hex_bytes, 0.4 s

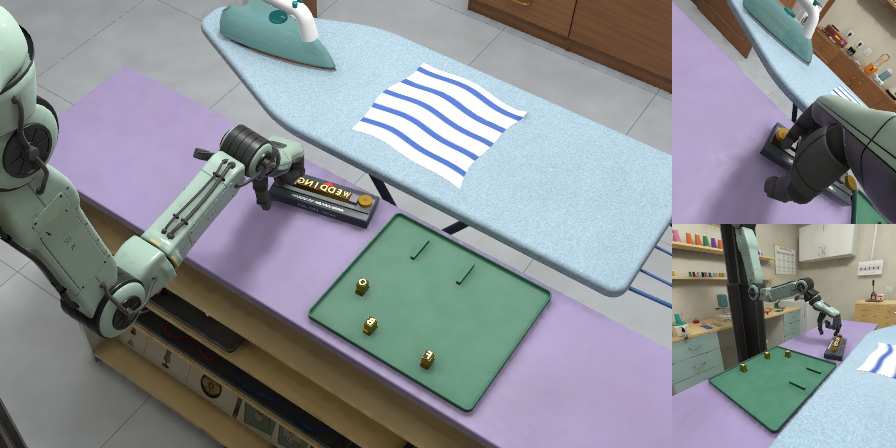R -128 1351 1233, 0 100 1, 39 -1 92, 31, tips 20 20 149, 19 88 149, 8 52 90, -13 48 80. Camera 1408, -1 76 65, 100 1 0

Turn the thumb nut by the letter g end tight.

8E78847F78008007FEB19800800800805822808800800800800800800
